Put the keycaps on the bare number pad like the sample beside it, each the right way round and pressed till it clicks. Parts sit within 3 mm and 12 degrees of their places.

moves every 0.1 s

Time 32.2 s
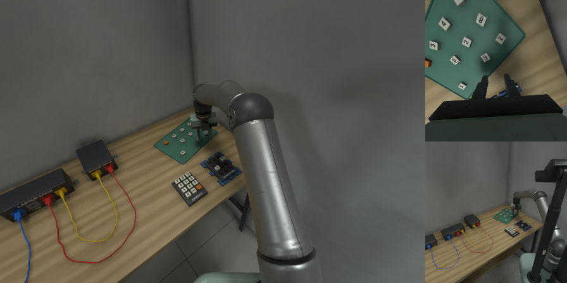C545 R490660415500600499597500525037e521569337 E500545

R480511526501467500500
R487511517501478500500
R495511507500491500500
R498508501500498501500
R499507500
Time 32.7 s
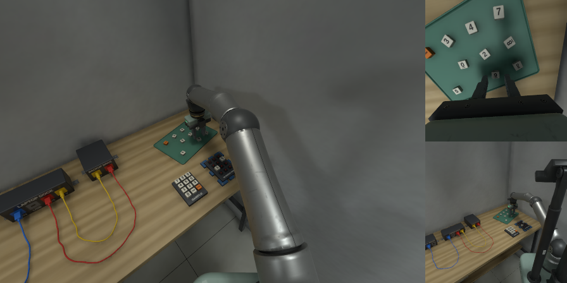C545 R484665422500600499582500557037e518582342 E500545

hold
R500501500
hold
hold
R500506500
R500512500
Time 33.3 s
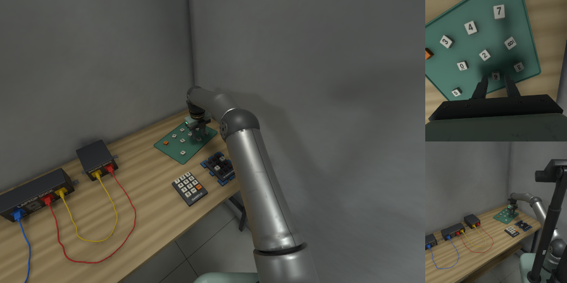C545 R484667422500600500583500556037e518583343 E500545

R500510500
hold
hold
R500500500500500500463
hold
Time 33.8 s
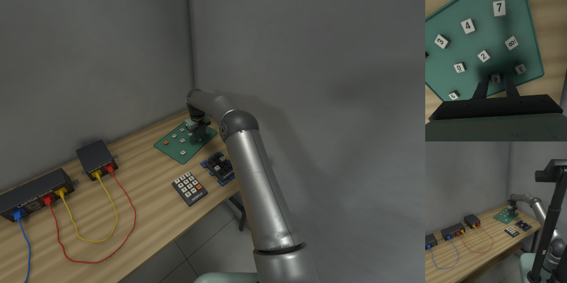C545 R484670422500600500583500556019e518584343 E500545

hold
hold
R500499500
R501492498
R504485495
R511479485500499500500
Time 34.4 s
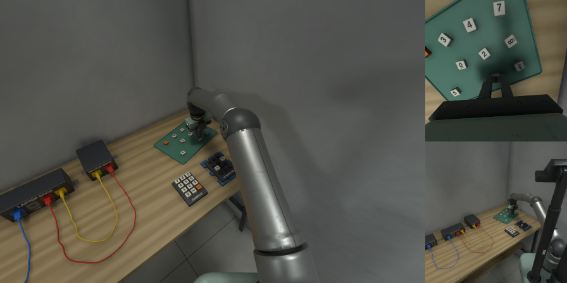C545 R485666421500600500583500556018e519580342 E500545

R519478475500498500500
R526481467500497500500
R529487463500496500500
R531492461500496500500
R531497461499497500500
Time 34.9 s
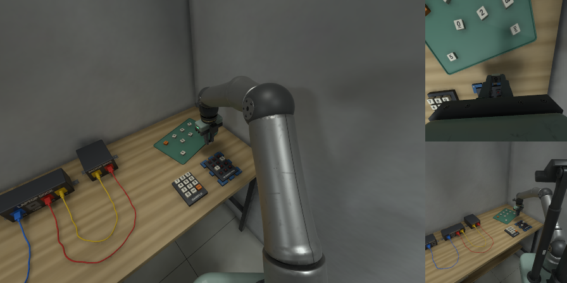C545 R499657404500600501579500561018e530556329 E500545

R526502466499497499500
R520506474499497499500
R511509486
R504509496
R500508500
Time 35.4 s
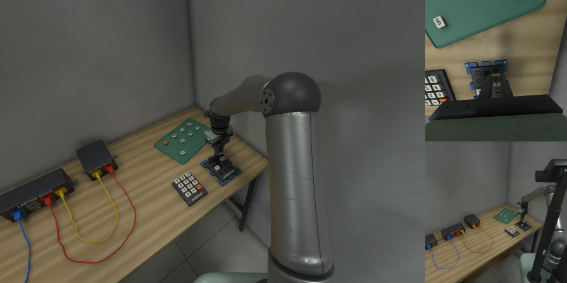C545 R508661392500600500577500564018e535550323 E500545

R499505500
hold
hold
hold
R500504500
R500508500
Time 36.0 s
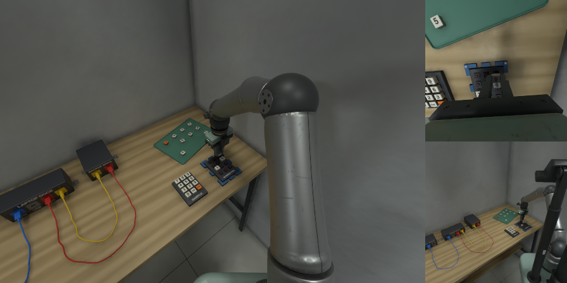C545 R508663392500600500577500564018e535550324 E500545

R500510500e504505505
R500509500e504505504
R501511500e500505504
R500513500
R500514500
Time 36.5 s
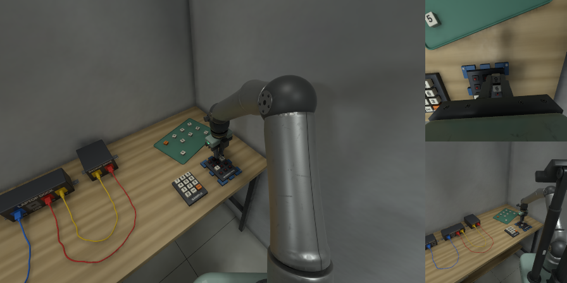C544 R507666393500600500577499564018e535552327 E500545

hold
R500507500
R500502500
R500501500
hold
hold
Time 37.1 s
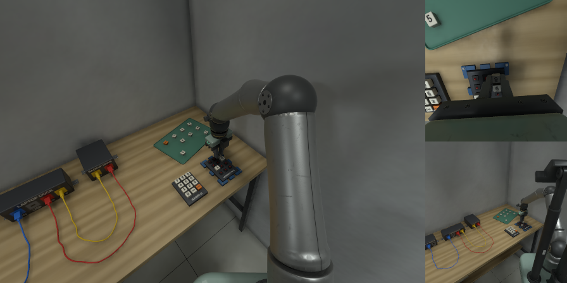C545 R507666392500600500577500564018e535552326 E500545

R501501500500500500519
hold
R500500500
hold
R498496502
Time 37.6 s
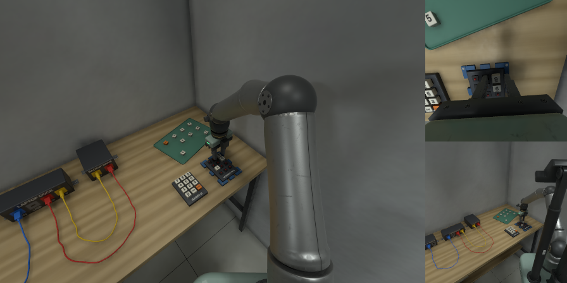C545 R508666392500600500577500564037e535552326 E500545

R495490505
R487487513501500501500
R477486524503499503500
R470489532504497504500
R466493535505496504500
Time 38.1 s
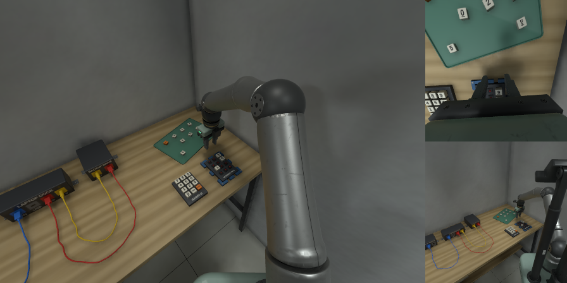C545 R496659404496600504575500566037e532555329 E500545

R463496537506496505500
R463498537506497505500
R464500537506497505500
R463502537506496506500
R463503537506496506500
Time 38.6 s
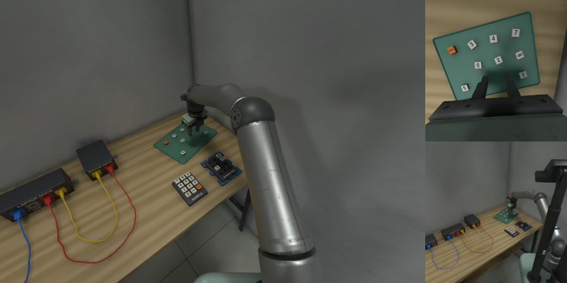C545 R476659424485598514570500571037e524571338 E500545

R464505538506497506500
R467508534506497505500
R473510529505497504500
R482510519503498503500
R492511508
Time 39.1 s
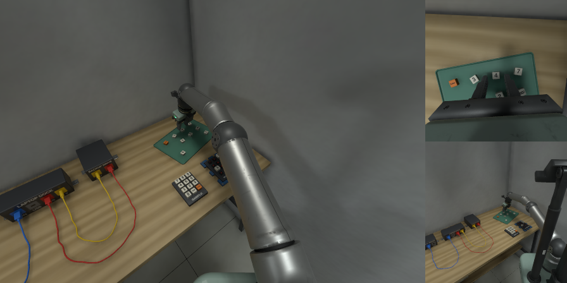C545 R462664439477595520567500575037e513595345 E500545

R498509502501500501500
R500506501
R500503500
R500501500
hold
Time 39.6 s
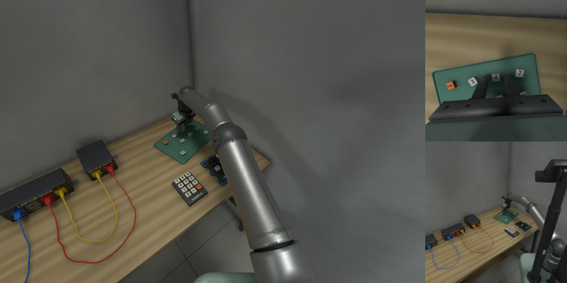C545 R461666439477595521567500574037e513597346 E500545

hold
hold
R500506500
R499512500
R499510500
hold
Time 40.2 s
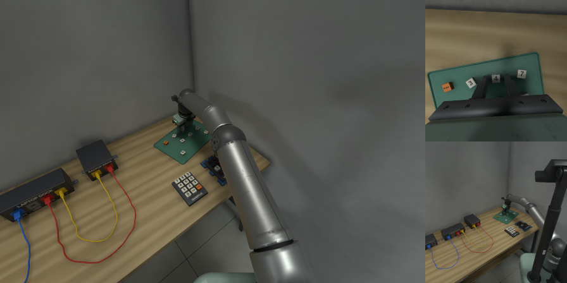C545 R461669439477595520567500575037e512598346 E500545

hold
R500499500500500500463
hold
hold
hold
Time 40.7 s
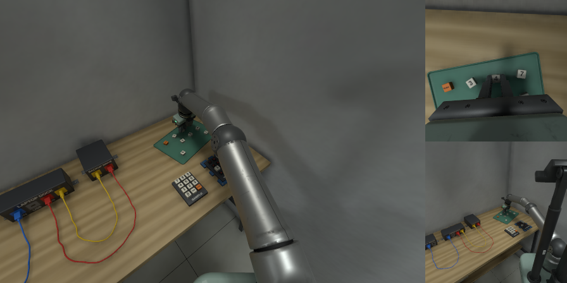C545 R461669439477595520567500575018e512598346 E500545

R501499499
R502494497
R505487493
R512482483500501500500
R520482471500502500500
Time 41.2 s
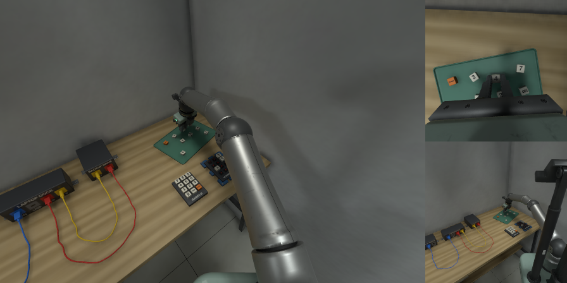C545 R464664435477595521567500574018e517587344 E500545

R525485463500502500500
R526489460499502500500
R527492459499503500500
R528494459499503499500
R528496459499503499500
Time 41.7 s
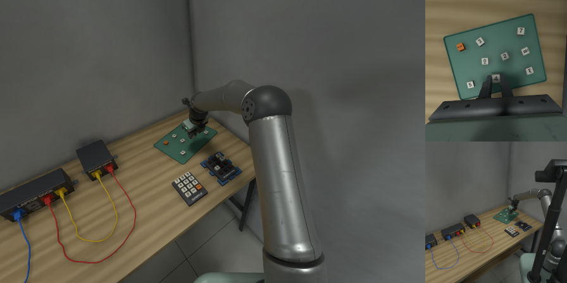C545 R479658414478595523571499570018e530559331 E500545

R527498459499503500500
R527499458499503500500
R527499459499503500500
R528500459500502500500
R527502460500502500500
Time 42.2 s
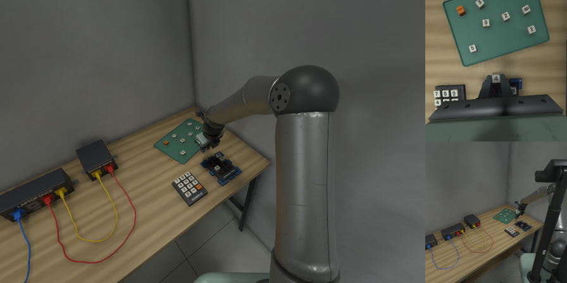C545 R494657391479595524575500566018e538543316 E500545

R523504465499503500500
R518506473
R510508485
R503509496
R500508500
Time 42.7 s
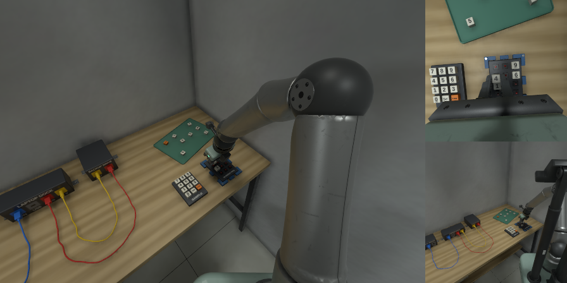C545 R502661379480595524577500564018e542539310 E500545

R500505500
hold
hold
hold
R500504501
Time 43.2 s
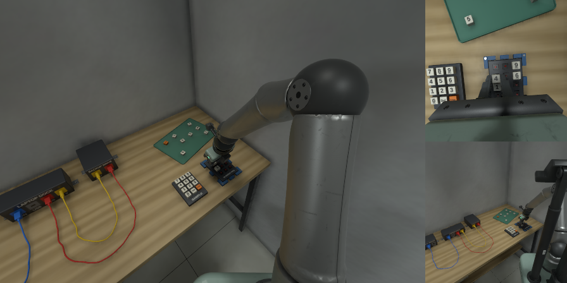C545 R502662379480595524577500564018e542539311 E500545

R500509501
R499509501
R499508501
R499510501
R499514501
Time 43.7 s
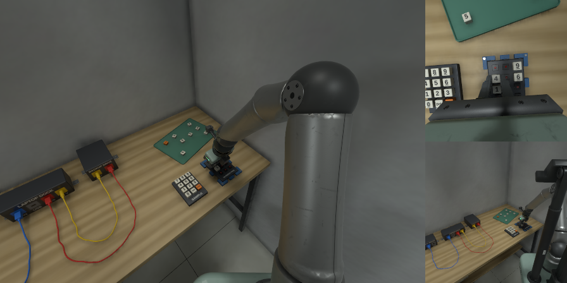C544 R502665380480595524577500564018e541541314 E500545

R499516501
R499515501
R500505501
R500500500
hold
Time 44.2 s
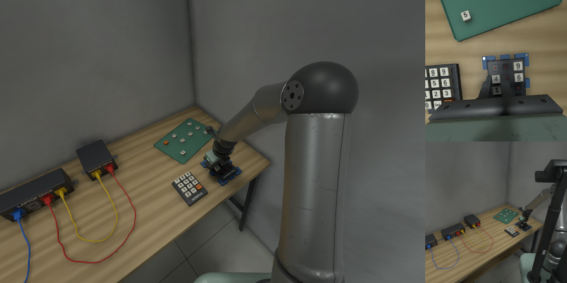C545 R502666380480595524577500564018e541541314 E500545

R500499500
hold
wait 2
R500499500500500500510
R500499500500500500504
hold
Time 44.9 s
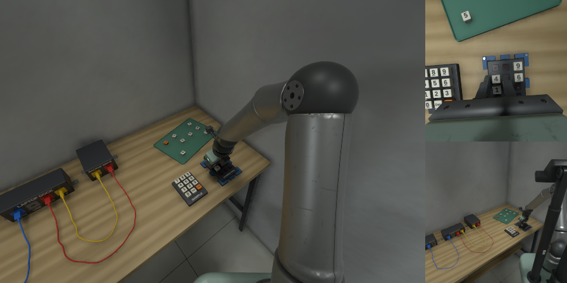C545 R502666380480595524577500564022e541541314 E500545

hold
hold
R500494500
R500489500
R500492500
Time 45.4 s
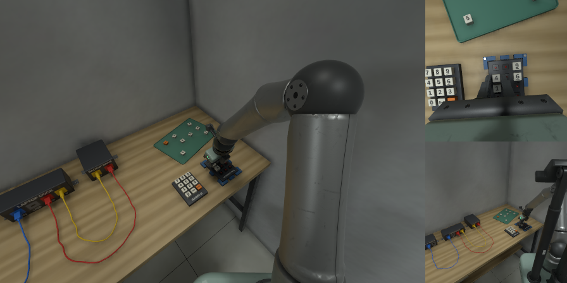C545 R502663380480595524577500564022e541540312 E500545

R500497500
hold
hold
R497494504500500500514
R491488509
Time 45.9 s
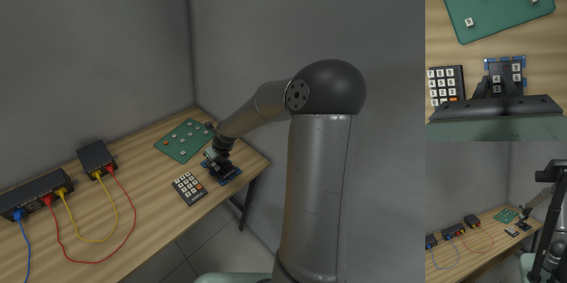C545 R501661381480595524577500564036e541539311 E500545

R480487519500496499500
R471490529499491499500
R465494535499487499500
R462497537500485499500
R461500538500484499500e492532534
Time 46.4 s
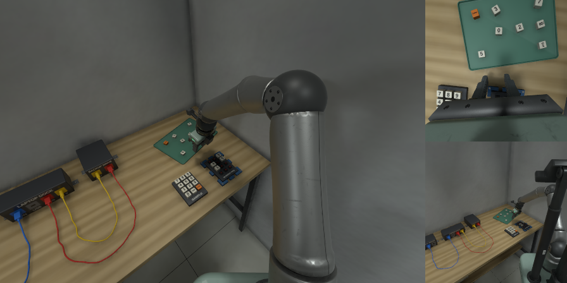C545 R483657398478596518561500579036e536548322 E500545

R461501538499484500500e490537534
R462503538499485500500e483541532
R461505537500485499500e477545530
R462506537501485499500
R464507537501485499500
